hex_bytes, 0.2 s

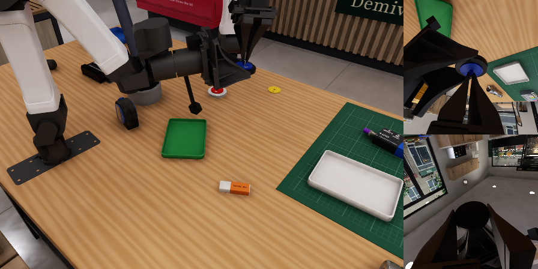R 88 317 607, 98 -10 19, -18 5 98, 55. L 93 286 612, -5 90 -44, 100 7 3, 6. Camera 482, 0 64 77, 100 0 0

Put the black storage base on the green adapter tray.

7E17FF8088037E1802013800800800800800800FFF
